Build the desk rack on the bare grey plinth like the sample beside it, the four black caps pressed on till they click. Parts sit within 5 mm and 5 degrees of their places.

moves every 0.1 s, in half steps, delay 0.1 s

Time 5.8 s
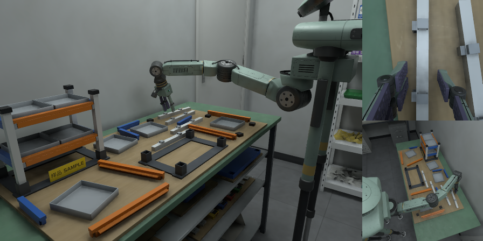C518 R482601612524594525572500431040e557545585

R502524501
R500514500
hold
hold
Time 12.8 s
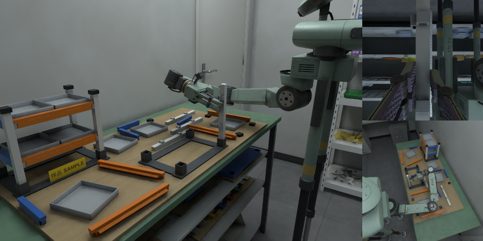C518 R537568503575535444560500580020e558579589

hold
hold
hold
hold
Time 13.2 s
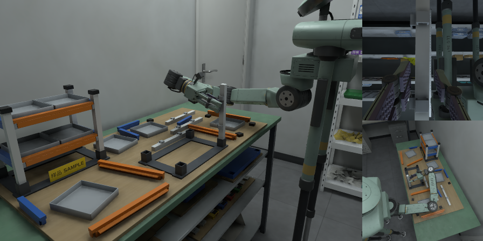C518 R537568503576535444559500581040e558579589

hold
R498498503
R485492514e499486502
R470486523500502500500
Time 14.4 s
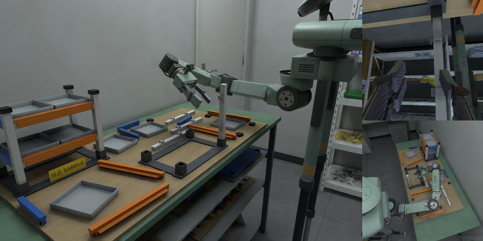C518 R519564509554558439575499566050e558565590

R453504500524526518500
R452506497527528518500e506448499
R451508496527528518500e505446496
R452508494526528515500e503446492
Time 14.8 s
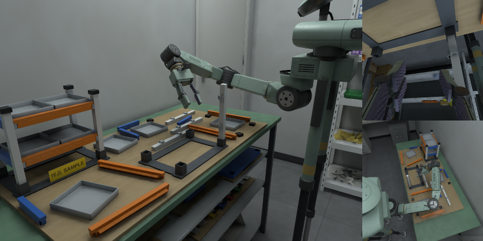C518 R510565509534574442586499551050e559555590

R452512491528528513500
R451516488526528512500
R451518486527530510500
R452520484526530509500
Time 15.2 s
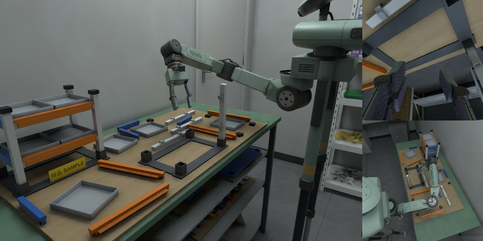C518 R498568507515588454596499530050e558543586

R453524480527530508500
R454526478526530505500
R457528478526530505500
R461530478528530503500
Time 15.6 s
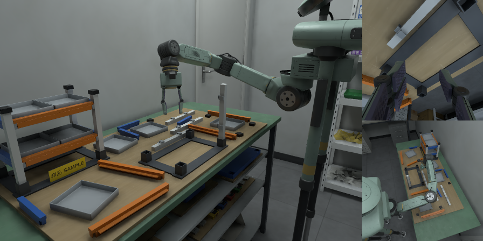C518 R489574502503595470600499508050e554536578

R464532478526530502500e470484450
R467532480527530500500e465494446
R470532483527530498500
R474530485528530496500
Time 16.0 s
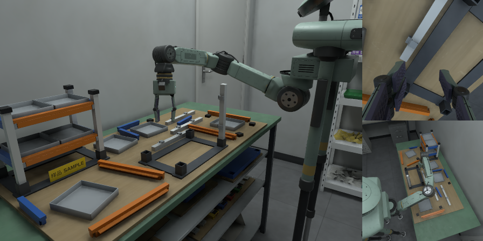C518 R482579499499599486599499490050e549534570

R477530488528530496500
R477530490528530496500
R480528493528528493500
R482528494527528490500
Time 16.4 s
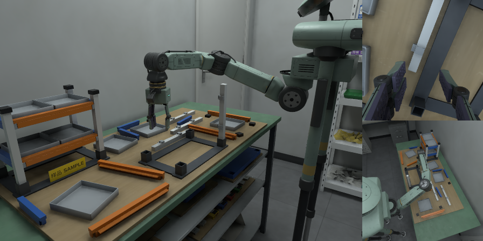C518 R477586496502600506595500468050e542532557

R485528494526528489500e473506422
R485528496526528489500e476508419
R485526496524526488500e477520420
R488526496522524487500e476532422
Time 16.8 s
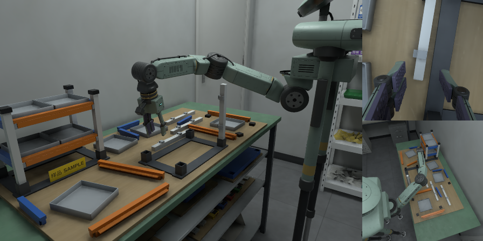C518 R474592495515596524585500448050e535535537

R492524497517520488500
R496518499513514492500
R497510500
hold
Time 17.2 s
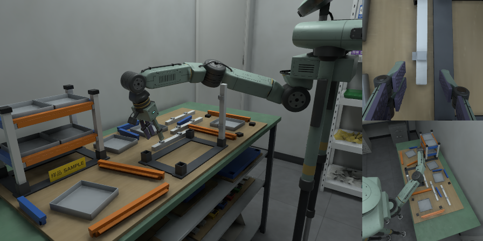C518 R473595495524592531579500439050e533540528

hold
hold
R502516501500500500483
R502530501
R502540501
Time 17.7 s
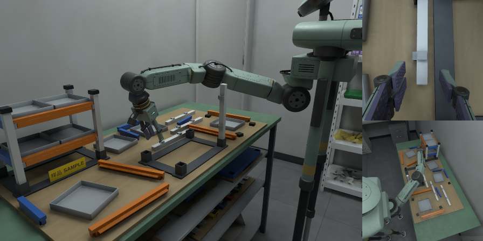C518 R473596495524592531579500439049e532540527

R500536500
R501530498
R500524500
R500514500
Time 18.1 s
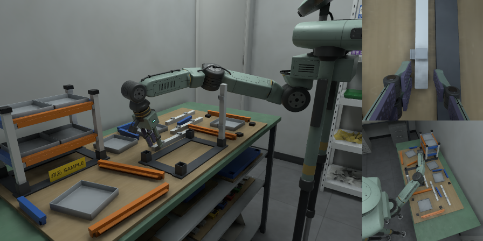C518 R473605495524592531579500439033e531545528

hold
hold
R500500500500502500477
hold
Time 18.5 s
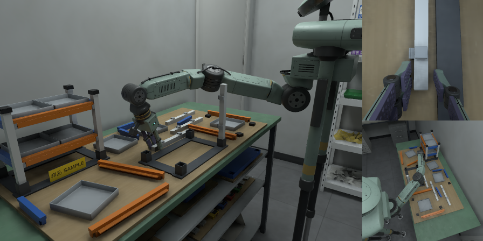C518 R473606495524592531579500439033e531545529

R500500500500500500500
hold
hold
hold
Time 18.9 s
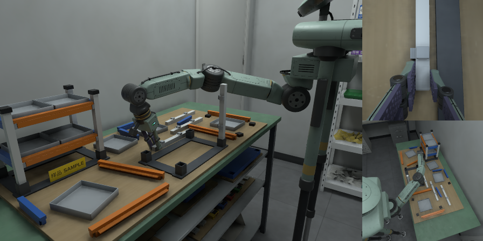C518 R473606495524592531579500439020e531545529

hold
hold
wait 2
R500476500e505482496
R500452500
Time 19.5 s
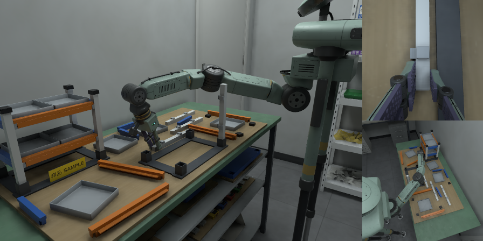C518 R473606495524592531579500439020e531545529

R502436501499492502500
R502440501500484500500
R502448504500474500500
R502458504497466500500
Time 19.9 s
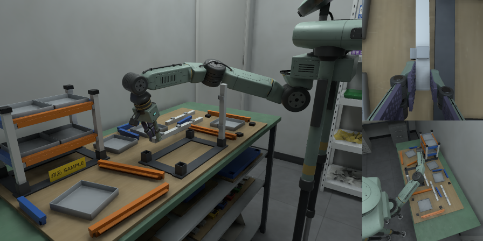C518 R473595495521593531582500443020e533539529

R504468505496460502500
R504474505496460499500e516470525
R502476504496460499500
R504478505497462500500
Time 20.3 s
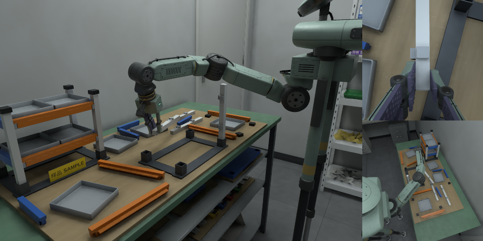C518 R473587496510594533596500471020e536531535

R503480502497462500500
R504482505496460499500
R502484504496460499500
R504484505496460499500e516482532
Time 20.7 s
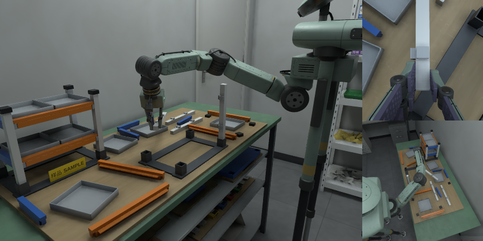C518 R474584497502595532600500495020e538529539

R502484504496460499500e517482530
R505484504496462499500e510498533
R503486502496462499500e505514536
R504486505495460496500
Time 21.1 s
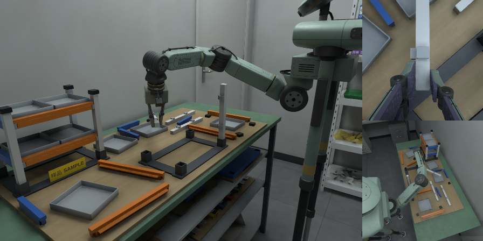C518 R475581498493596528597500524020e541526546

R504486505495460496500
R503488502497460498500
R503488502497462498500
R503488502497460498500
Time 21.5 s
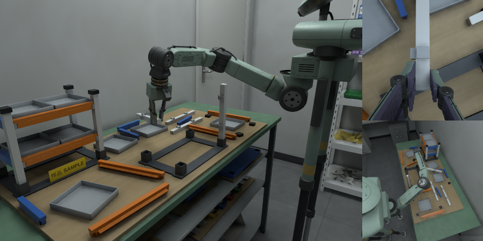C518 R475578498488597521586500551020e542528553

R505486504495460496500e512500524
R505488504496460495500e510500520
R503488502496460495500e508502519
R503488502498460496500e509506522
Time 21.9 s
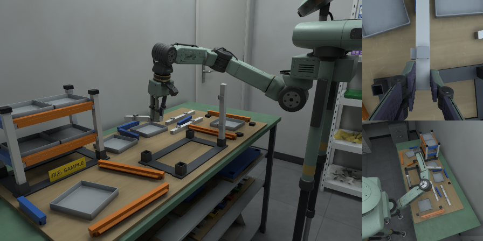C518 R476576499485598514568500573020e544529558

R505488504498460496500e507506518
R505488504498462496500e505508516
R505488504498460496500e504508515
R503490502498460496500e503508512
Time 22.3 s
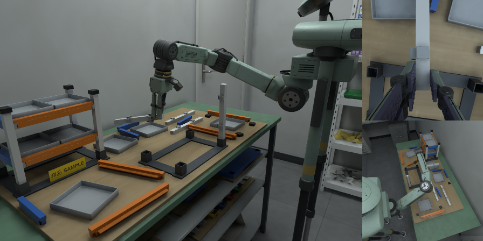C518 R477573500485599507544500590020e545530561

R503490502499460494500e502506507
R505490504499462494500e499506504
R505488504501462496500e499506504
R505488504501462496500e499504502
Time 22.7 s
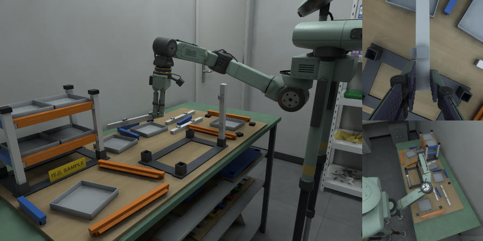C518 R478571500488599502517500599020e545532563

R503488502500460493500e498506499
R503488502500460493500e496502495
R503490502502460494500
R505488504502460497500e501494496
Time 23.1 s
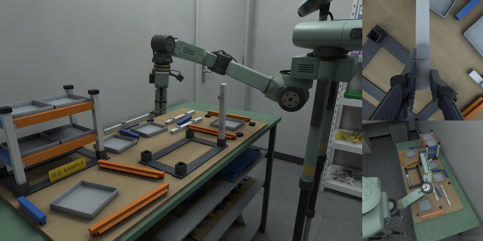C518 R479569501493600499488500599020e545533563

R506488502502460494500e500492493
R505488504502460494500e499492492
R504488501504460495500e494498488
R503488502504460495500e494498488
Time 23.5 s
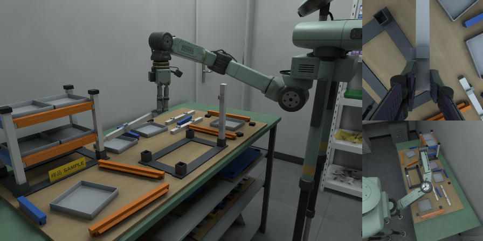C518 R480567501498600499461500592020e544532561

R503488502504462495500e492496484
R505488504505462494500e494496485
R506488502506460495500e494500485
R503486502505460496500e494498485
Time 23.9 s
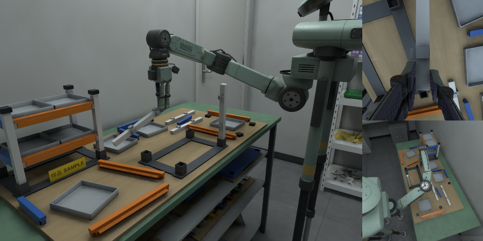C518 R481565502502600502436500577020e543532558

R503486502506462495500e496494482
R503486502506460495500e496490482
R504486501508460496500e498490483
R504486501508460496500e498490483
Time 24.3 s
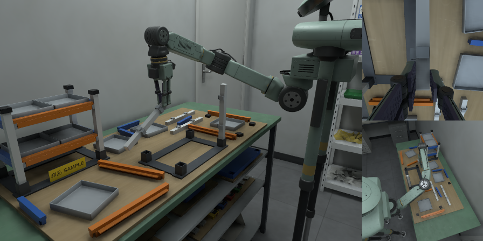C518 R481562503505600507417500556020e542531555

R503486500510462497500e500486483
R502484501510462497500e505478484
R503484500510462497500e506474485
R501484498510462497500e509470484
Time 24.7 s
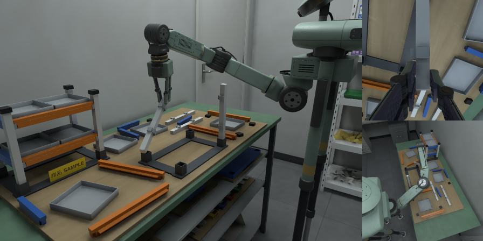C518 R482559503505599516405500530020e542528551

R501484498510462500500e508474489
R501482496512462501500e508476486
R501482496514462501500e508480486
R499480494514462501500e506480485
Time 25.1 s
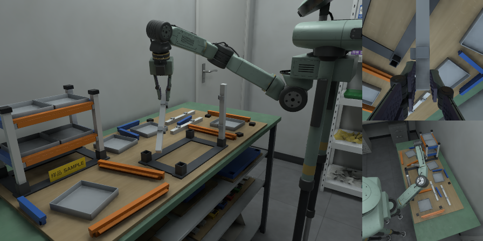C518 R482556502500597524400500503020e544523548

R500482493514462501500e507482488
R499482492513466502500
R499488494509478502500
R500494497503492502500
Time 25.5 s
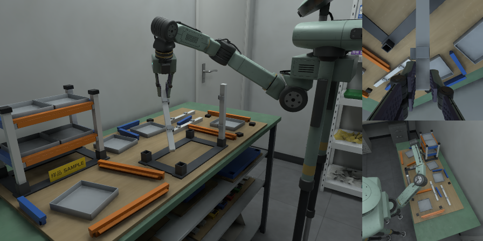C518 R482552501491593535403500474020e545519545

hold
hold
R499490494506486502500
R497482488515472504500
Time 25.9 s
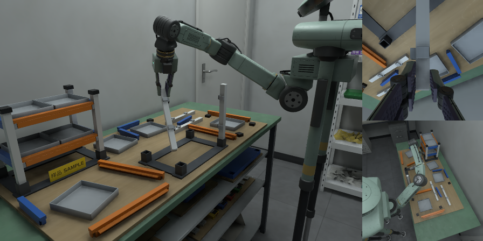C518 R482552501489593535404499473020e545518545

R496478479520464507500
R494478475520466510500
R490478473520468513500
R488476469522468514500e499494482
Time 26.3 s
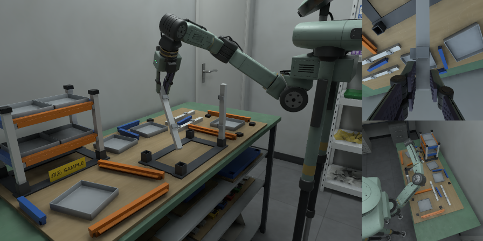C518 R481548497477587543412500453020e546516543

R487476460522470517500e494500475
R485478456523474520500e492502471
R483476450524476521500e492500464
R481478446523478522500e492502461
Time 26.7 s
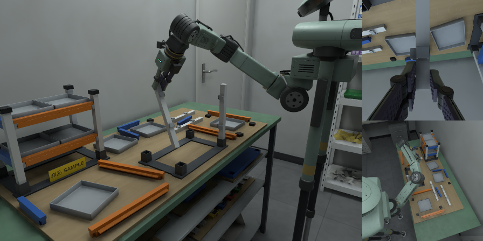C518 R479543490457576550424500435020e546515538

R480480440524478525500e494502455
R477482438524480525500e493504452
R478482433522484527500
R476486435521486526500
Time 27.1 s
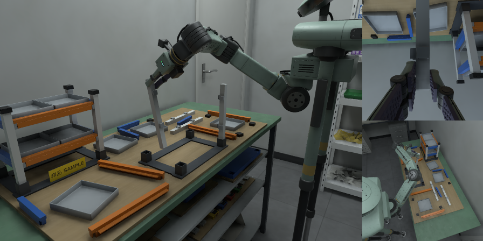C518 R474538476436555554435500424020e544516526

R482494447516490522500
R488500463511494516500
R493502482506496509500
R496500495
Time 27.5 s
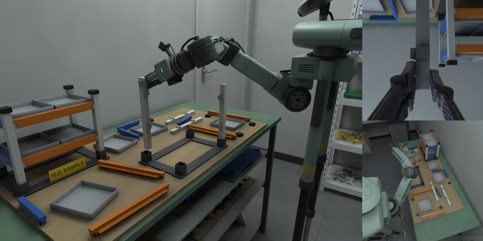C518 R471537467427541555440499420020e543516519

hold
hold
R499510502501502498500
R498520503
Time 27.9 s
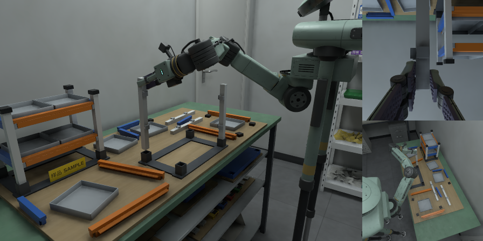C518 R470537466426539554441499420020e543517519

R499526502
R500524500
R500528500
R500532500
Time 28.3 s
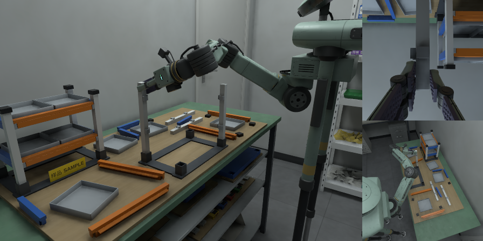C518 R470542466426539555440500420020e542519519

R500534500
R500530500
R500520500
hold
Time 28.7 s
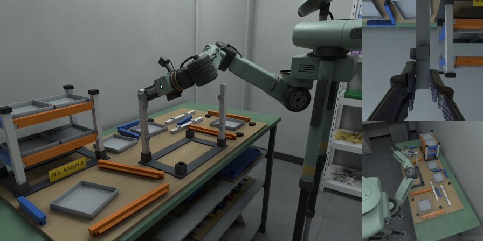C518 R470549466426539555440500420020e540522519

hold
R500500500500500500522
hold
hold
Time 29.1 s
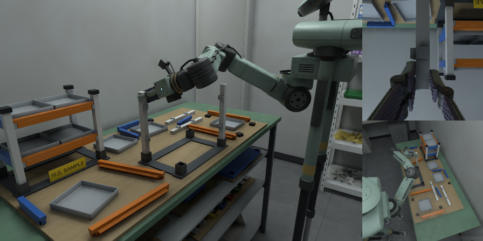C518 R470549466426539555440500420021e540522519

hold
hold
hold
R504498498
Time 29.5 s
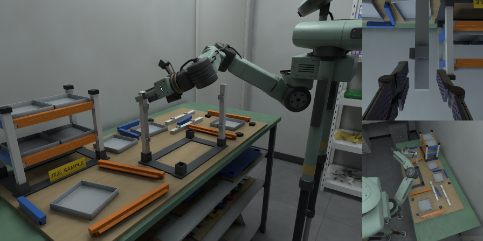C518 R470549466426539555440500420042e540522519

R516492489
R530486480498500499500
R538488479498498496500e509486492
R542498487495498494508e509486502
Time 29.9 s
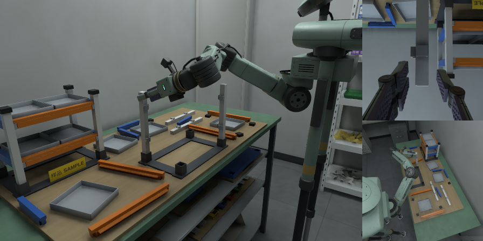C518 R474548464427540555440500420042e541521517

R549520504489500484500
R556540519482502477500e497502540
R558552533480510473500e498500546
R554554541478518473500e502496541
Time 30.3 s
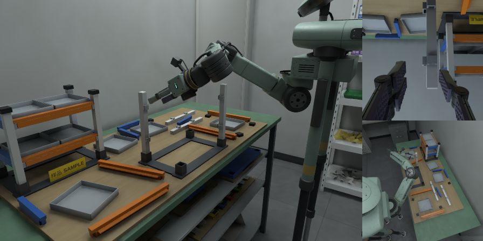C518 R483551464430550551441500420050e541520522

R546548542479524474500e504498535
R538544543480530477500e503498530
R529536542482534481500e503498522
R523530540484536485500e502500521
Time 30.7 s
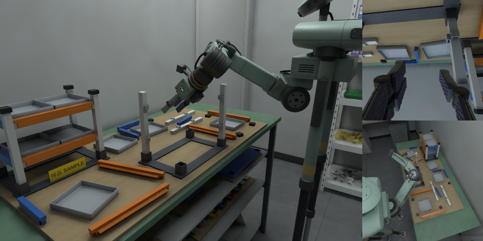C518 R493561473448568552429500429050e542519529

R517526538485536486500e503500520
R512522537486538489500e503500520
R509518534486538492500e502502517
R505516534488538493500e501502518
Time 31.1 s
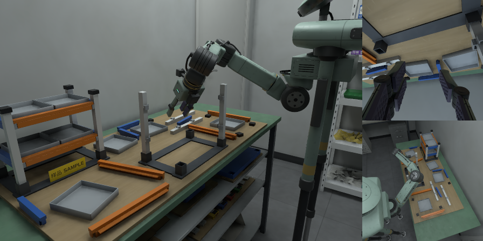C518 R496567480468578554414500450050e542519534

R502514534488538493500e501502518
R502512531488538496500e501504518
R500512533490540497500e501506518
R500510533490540497500e500506520
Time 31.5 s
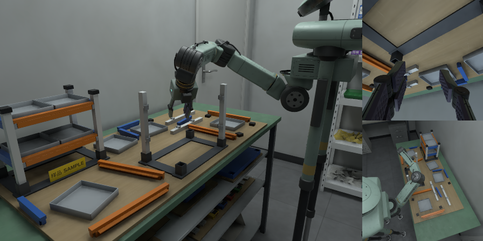C518 R497570487486584553403500475050e542520537

R500510530488538499500e500508523
R497510530490538500500e499510524
R496510529492540501500e500510523
R496508529492540501500e502508524
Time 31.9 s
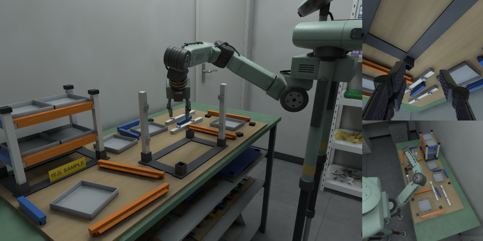C518 R497572494503588547400500506050e542522543

R496508529492538501500e504508525
R494506531490538503500e504506528
R494508531490540503500e505504526
R494506528492540504500
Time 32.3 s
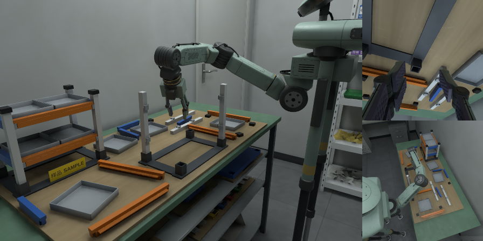C518 R496573500513591540405500530050e543523547

R494506528492538504500
R494506528492540504500
R494506528495540504500
R491506528494540505500
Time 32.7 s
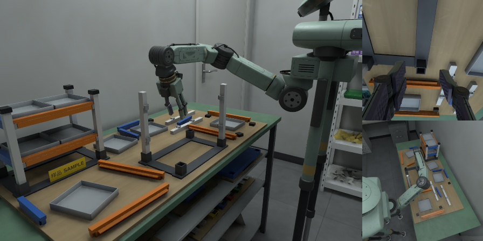C518 R495575506520593530417500556050e544524553

R491506528494538505500e512498527
R491506528495540506500
R491506528495540506500
R491506528495540506500
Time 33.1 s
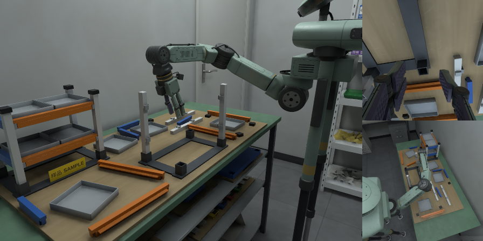C518 R493576512524595519439500579050e547525560

R493506530495538506500
R492506527497540508500e520494527
R492506527497538508500
R491504528497538508500e514506531
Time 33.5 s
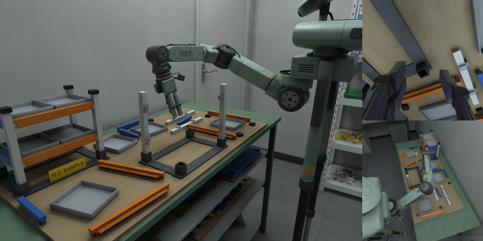C518 R491577517523597510461500592050e550525565

R490506530498540509500e511520536
R491506528500540507500
R492506527500540507500
R491506528498540509500e517508530
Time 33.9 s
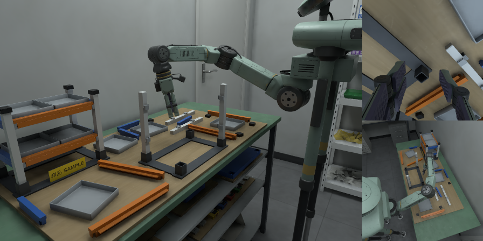C518 R489579523520598502488500599050e553527571

R491506528500538510500e513520532
R491508528501538508500e514514528
R491508528502540507500
R491506528502540507500e518506523
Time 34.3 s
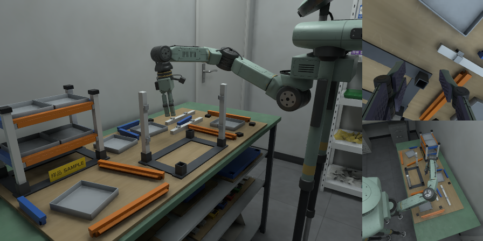C518 R487580530513599497519500598050e557529578

R493506530503538510500e515516526
R493508530503538510500
R493508530504538508500
R493506530505540506500
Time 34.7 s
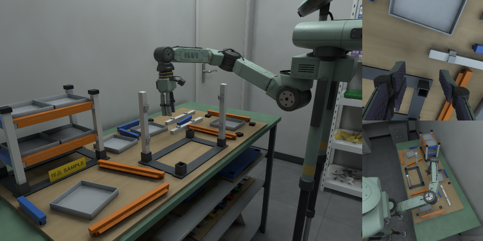C518 R486581535507600497542500591050e559531582

R493508530507540508500e512510517
R493508530507540508500e510516517
R493508530507540508500
R493508530507538508500
